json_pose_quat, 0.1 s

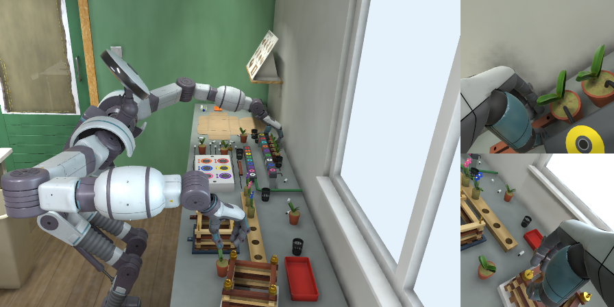R 564 -615 219, 1 0 -100, 90 43 1, 30, tips 21 33 153, 34 83 154, 9 83 154. L 896 635 25, 0 0 -100, -100 0 0, 26, tips 22 -35 153, 33 -81 154, 9 -81 154. Base. Camera 507 -1596 976, 5 91 -42, 100 -4 3
{"right": {"position": [0.564, -0.615, 0.219], "rotation": [0.004, 0.533, 0.846, 0.000], "gripper": 0.030, "thumb": [0.021, 0.033, 0.153], "index": [0.034, 0.083, 0.154], "middle": [0.009, 0.083, 0.154]}, "left": {"position": [0.896, 0.635, 0.025], "rotation": [0.001, -0.707, 0.708, 0.002], "gripper": 0.026, "thumb": [0.022, -0.035, 0.153], "index": [0.033, -0.081, 0.154], "middle": [0.009, -0.081, 0.154]}, "base": [0.000, 0.000, 0.000]}

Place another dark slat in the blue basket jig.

{"right": {"position": [0.564, -0.615, 0.220], "thumb": [0.022, 0.033, 0.153]}, "left": {"position": [0.896, 0.636, 0.019], "rotation": [0.001, -0.707, 0.708, 0.001], "thumb": [0.022, -0.034, 0.153]}}
